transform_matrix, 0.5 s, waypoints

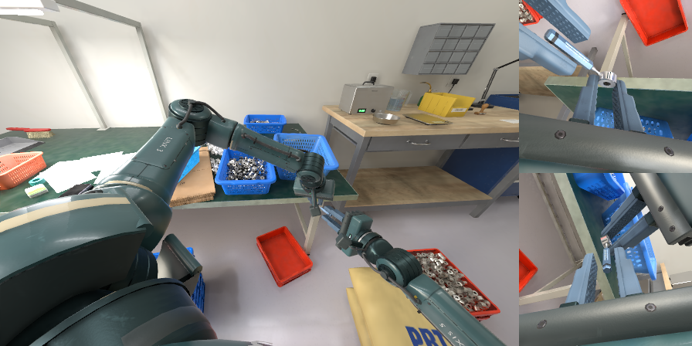R 528 146 87, 45 87 -20, 27 8 96, 22. L 559 200 87, 49 -1 -87, -27 95 -16, 19. Camera 97 58 494, 63 55 -55, 65 -76 0
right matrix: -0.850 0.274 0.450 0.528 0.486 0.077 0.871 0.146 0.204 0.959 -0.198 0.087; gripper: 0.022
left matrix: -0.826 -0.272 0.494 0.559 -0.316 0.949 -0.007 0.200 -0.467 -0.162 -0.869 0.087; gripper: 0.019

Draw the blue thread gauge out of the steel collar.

right matrix: -0.064 0.891 0.450 0.527 0.260 -0.420 0.869 0.147 0.963 0.172 -0.205 0.088
left matrix: -0.826 -0.273 0.493 0.559 -0.317 0.949 -0.006 0.200 -0.466 -0.161 -0.870 0.087; gripper: 0.000
